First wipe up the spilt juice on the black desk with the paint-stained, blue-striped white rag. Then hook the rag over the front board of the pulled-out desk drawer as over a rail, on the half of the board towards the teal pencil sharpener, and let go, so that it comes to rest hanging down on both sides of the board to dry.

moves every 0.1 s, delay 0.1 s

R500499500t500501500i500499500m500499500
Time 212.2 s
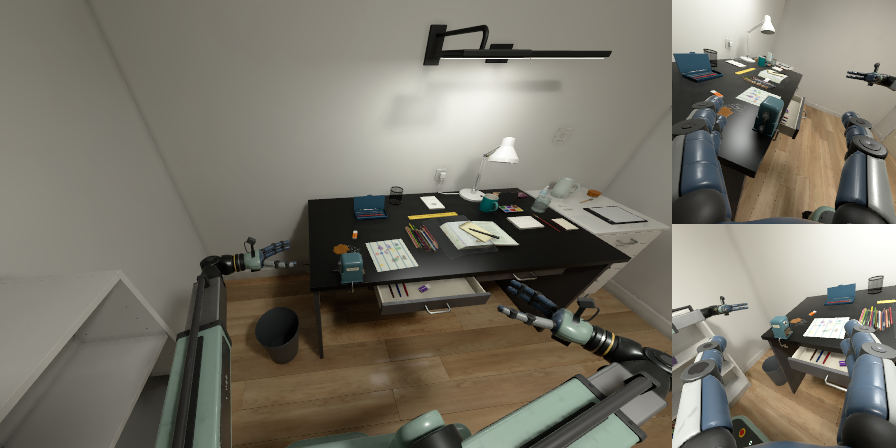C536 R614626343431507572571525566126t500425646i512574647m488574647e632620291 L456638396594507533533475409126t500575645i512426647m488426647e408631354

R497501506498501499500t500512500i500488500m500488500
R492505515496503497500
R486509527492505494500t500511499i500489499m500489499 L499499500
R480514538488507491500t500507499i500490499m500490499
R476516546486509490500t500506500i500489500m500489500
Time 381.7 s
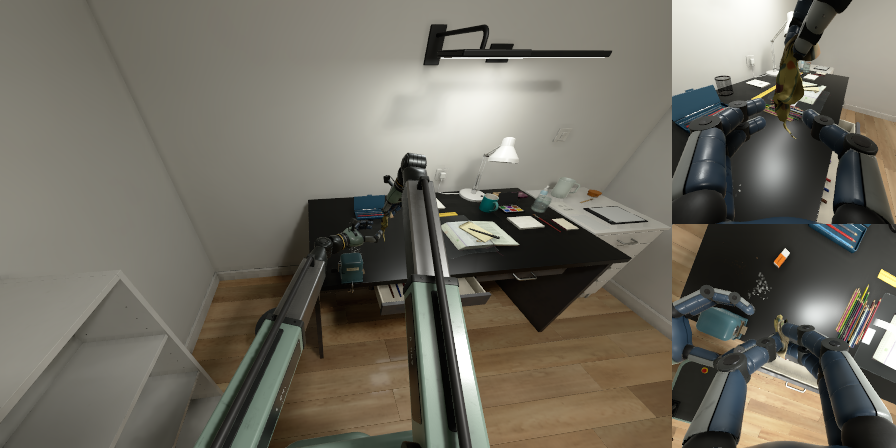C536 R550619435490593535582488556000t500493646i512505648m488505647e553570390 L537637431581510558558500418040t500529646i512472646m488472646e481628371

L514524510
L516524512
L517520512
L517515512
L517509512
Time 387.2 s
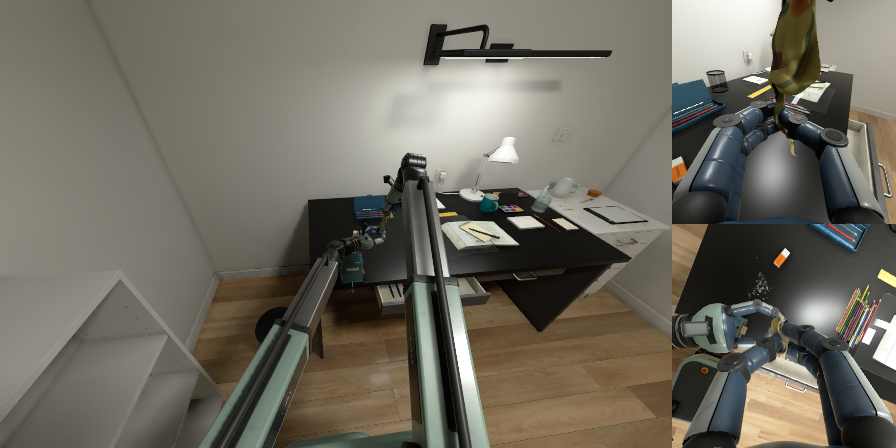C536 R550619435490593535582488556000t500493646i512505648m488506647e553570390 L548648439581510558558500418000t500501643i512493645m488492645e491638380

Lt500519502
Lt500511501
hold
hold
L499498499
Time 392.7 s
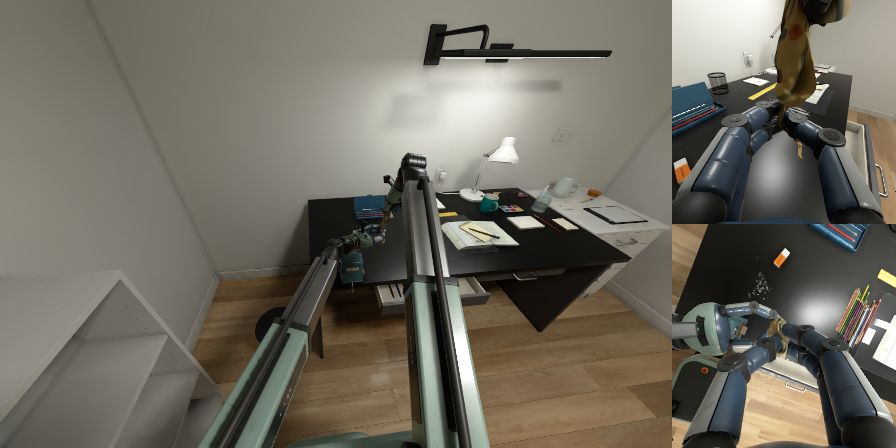C536 R550619435490593535582488556000t500493646i512505648m488506647e553570390 L547645438581510558558500418000t500502646i512497647m488497647e490635379

hold
hold
hold
hold
hold
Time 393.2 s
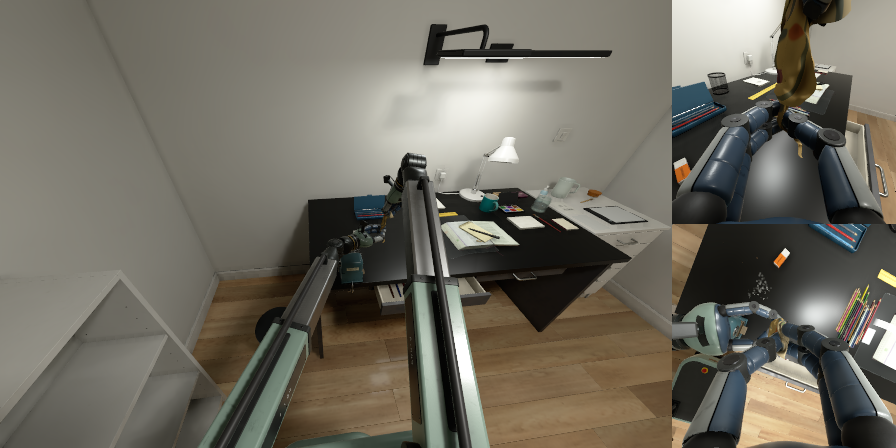C536 R550619435490593535582488556000t500493646i512505648m488506647e553570390 L547645438581510558558500418000t500502646i512497647m488497647e490635379

hold
hold
hold
hold
hold
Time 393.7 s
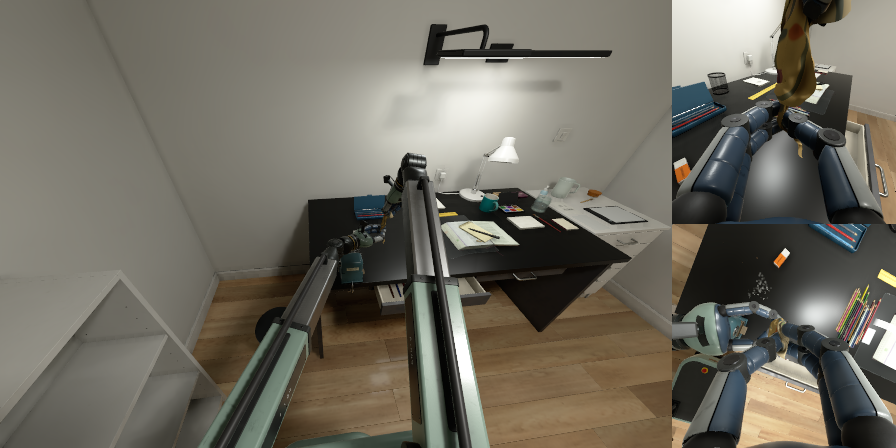C536 R550619435490593535582488556000t500493646i512505648m488506647e553570390 L547645438581510558558500418000t500502646i512497647m488497647e490635379

hold
hold
hold
hold
hold
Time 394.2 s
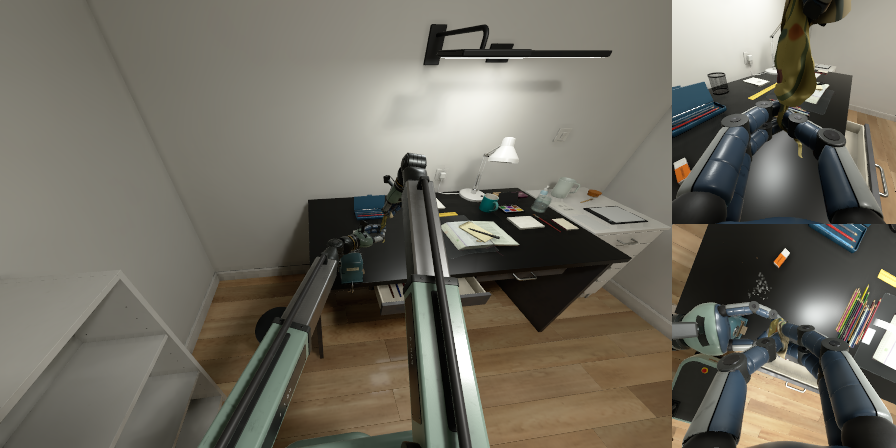C536 R550619435490593535582488556000t500493646i512505648m488506647e553570390 L547645438581510558558500418000t500502646i512497647m488497647e490635379

hold
hold
hold
hold
hold
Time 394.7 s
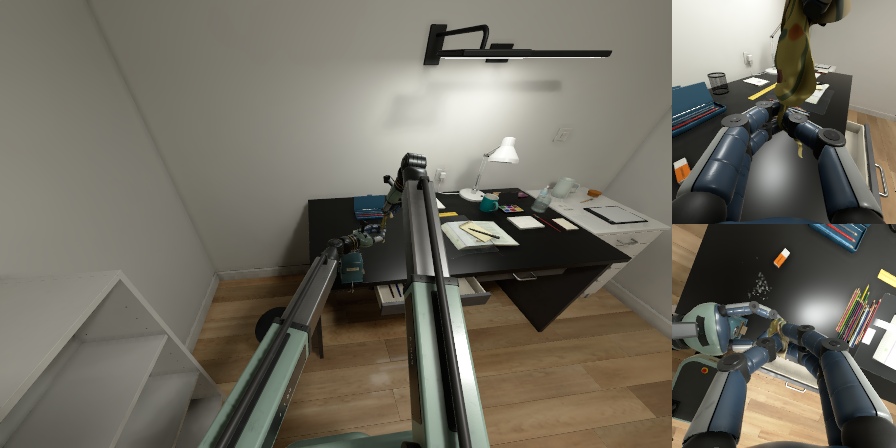C536 R550619435490593535582488556000t500493646i512505648m488506647e553570390 L547645438581510558558500418000t500502646i512497647m488497647e490635379

hold
hold
hold
hold
hold
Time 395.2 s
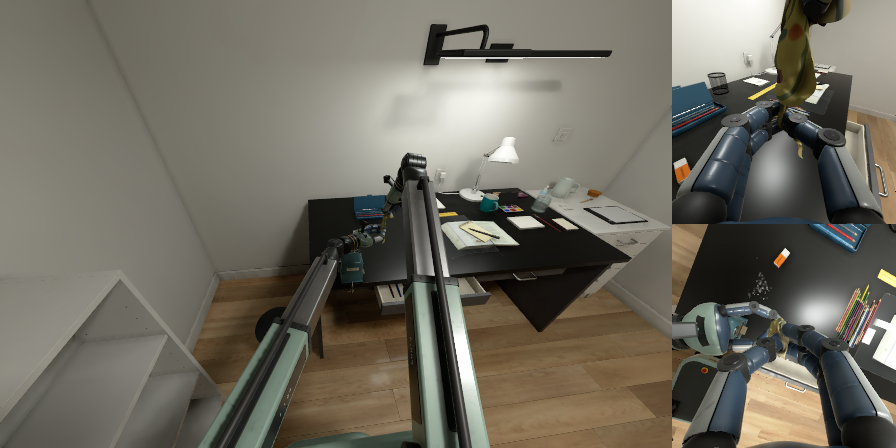C536 R550619435490593535582488556000t500493646i512505648m488506647e553570390 L547645438581510558558500418000t500502646i512497647m488497647e490635379

hold
hold
hold
hold
hold
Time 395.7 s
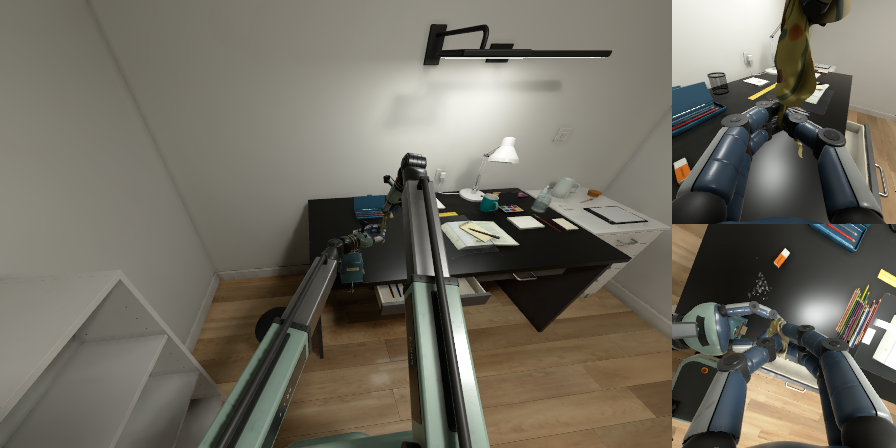C536 R550619435490593535582488556000t500493646i512505648m488506647e553570390 L547645438581510558558500418000t500502646i512497647m488497647e490635379

hold
hold
hold
hold
hold
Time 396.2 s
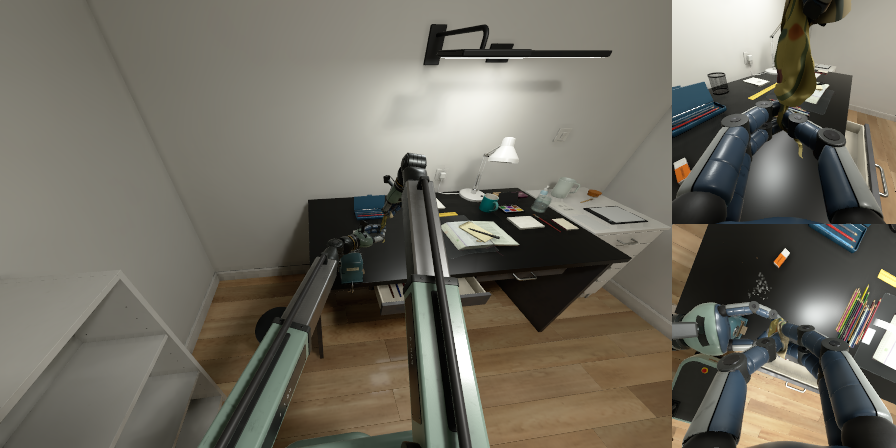C536 R550619435490593535582488556000t500493646i512505648m488506647e553570390 L547645438581510558558500418000t500502646i512497647m488497647e490635379

hold
Lt500496497i500504498m500502498
Lt500510500i500490500m500490500
Lt500518500i500483500m500483500
Lt500522500i500477499m500478500
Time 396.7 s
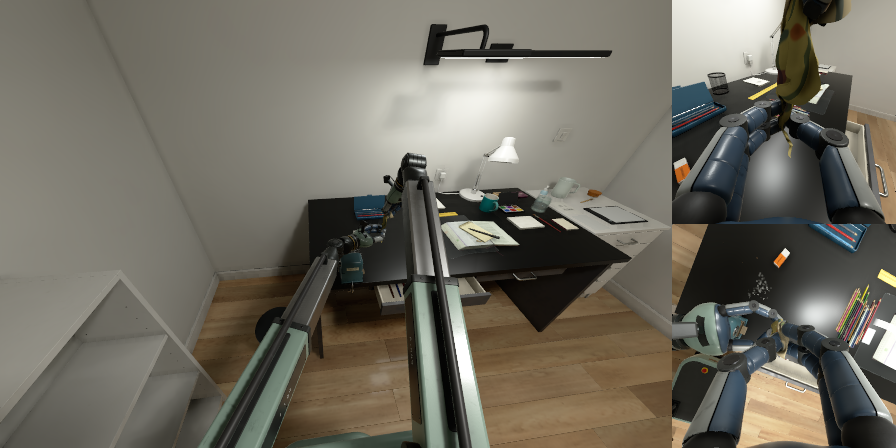C536 R550619435490593535582488556000t500493646i512505648m488506647e553570390 L547645438581510558558500418000t500506645i512494647m488493646e490635379

Lt500520500i500481500m500482500
hold
Li500495500
hold
hold
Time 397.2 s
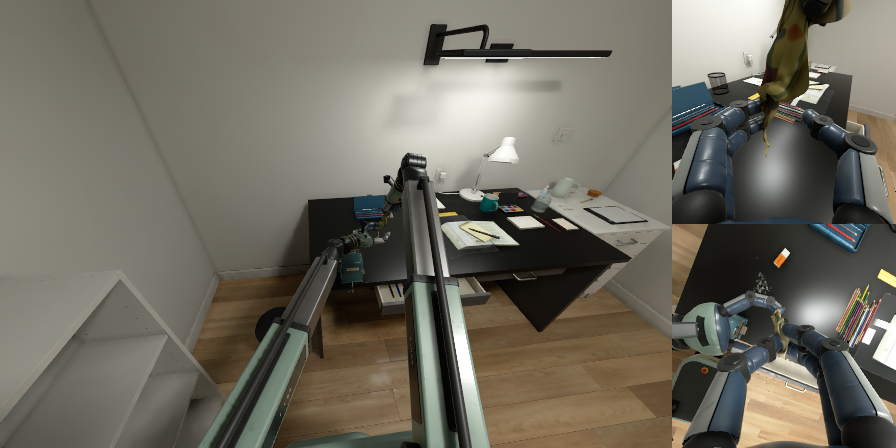C536 R550619435490593535582488556000t500493646i512505648m488506647e553570390 L547645438581510558558500418039t500529646i512472647m488473646e490635379

hold
L496498497
L490497493
R500499499500497499500 L483495488
R500499499500494498500 L478494485
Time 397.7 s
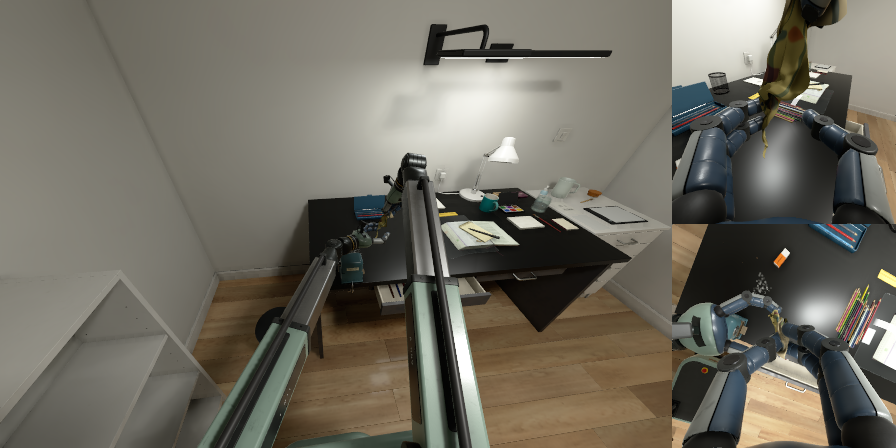C536 R550619435490593535582488556000t500493646i512505648m488506647e553570390 L545644437581510558558500418040t500529646i512472647m488472646e489635378

R501499499501489497500 L478494484
R502499499502485496500 L480494486
R502499499502481495500 L486496490
R502499499502479494500 L492497495
R502499499502478493500
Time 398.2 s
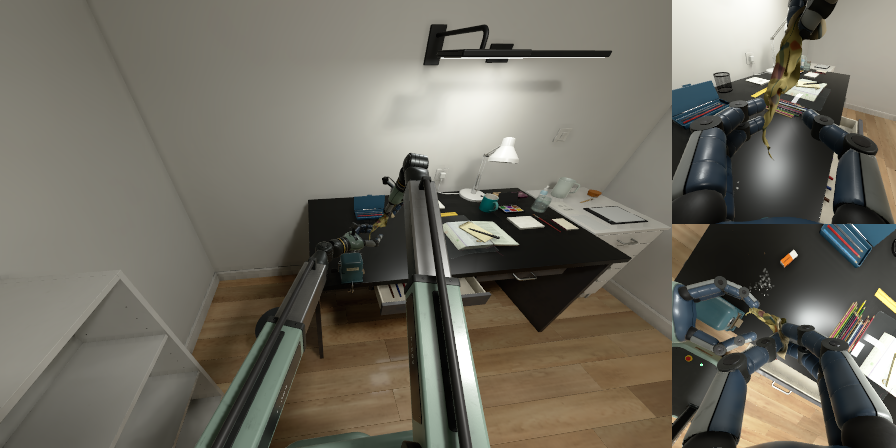C536 R550619435488593535569482571000t500493646i512505648m488506647e554570390 L537642431581510558558500419040t500529646i512472647m488472646e482633372

R502499498503478493500
R502498498503478494500
R502498498503478494500
R502498499502478494500
R502499499502478493500
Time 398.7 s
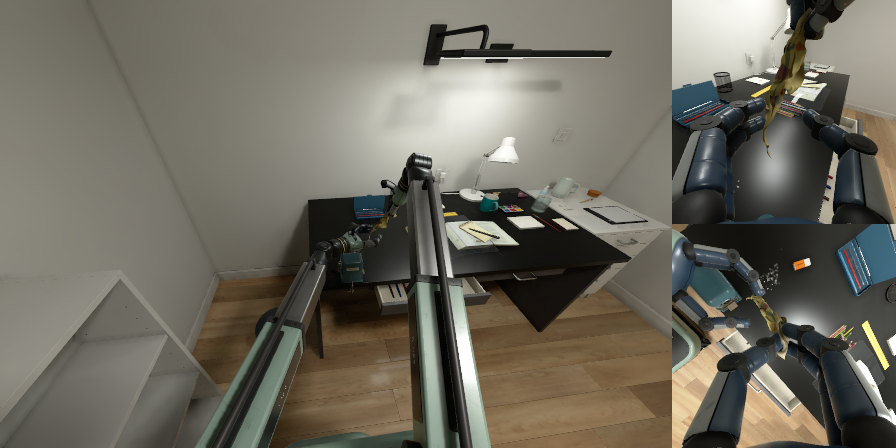C536 R552619434486593534540474588000t500493646i512505648m488506647e556570390 L537642431581510558558500418040t500529646i512472647m488472646e482633372

R502499499502478494500
R502499498502478494500
R502499498502478494500
R502499498502478493500
R502499499503479493500
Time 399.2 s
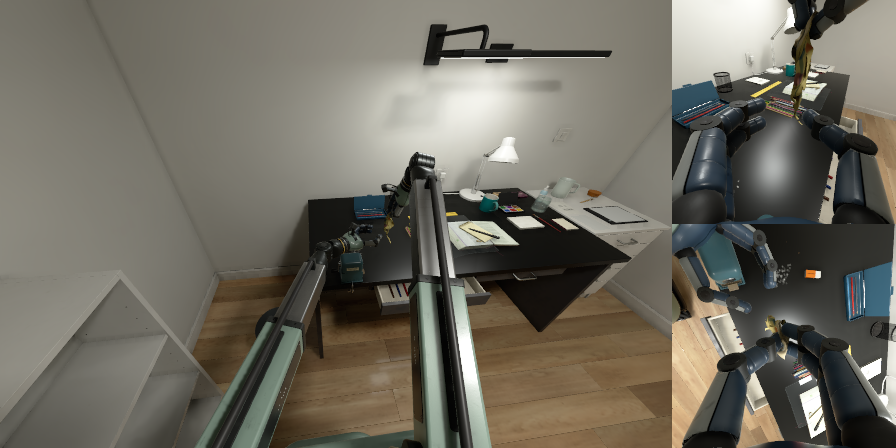C536 R552619434484593532507469595000t500493646i512505648m488506647e558570391 L537642431581510558558500418040t500529646i512472647m488472646e482633372

R502499499503479494500
R502499499503478494500
R502499499502478494500
R502499499502479494500
R502499499502481494500
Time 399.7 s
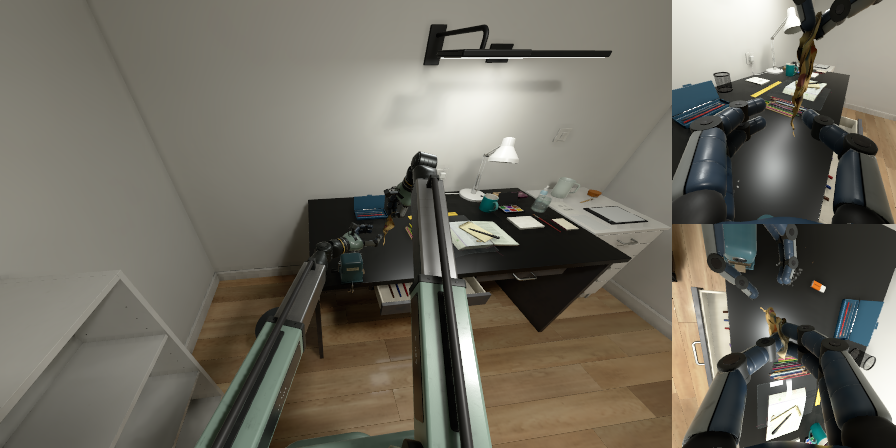C536 R553619433483594530473466590000t500493646i512505648m488506647e560570391 L537642431581510558558500418040t500529646i512472647m488472646e482633372

R501499499502485495500
R500498499501489497500
R500498499500493498500
hold
hold
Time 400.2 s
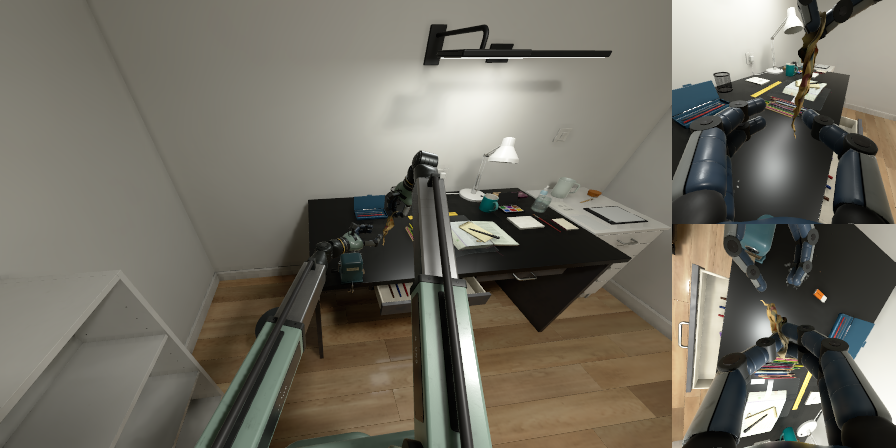C536 R554619433482594528454467582000t500493646i512505648m488506647e561570392 L537642431581510558558500418040t500529646i512472647m488472646e482633372

hold
hold
hold
hold
hold
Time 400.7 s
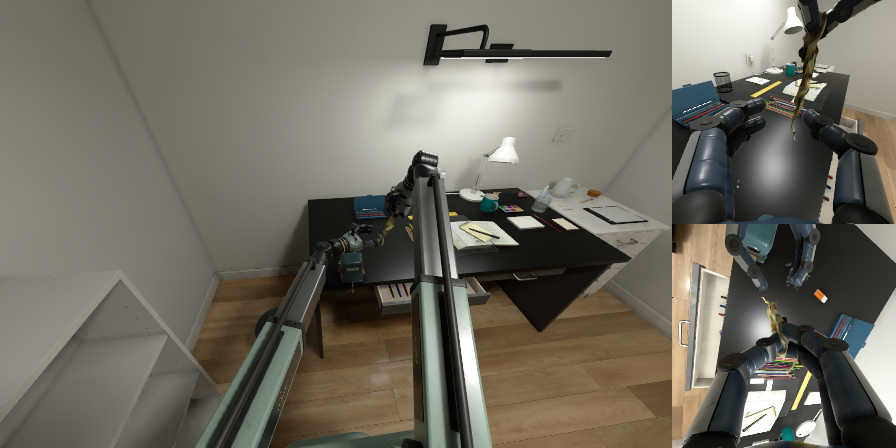C536 R554619433482594528454467582000t500493646i512505648m488506647e561569392 L537642431581510558558500418040t500529646i512472647m488472646e482633372

hold
hold
hold
hold
hold
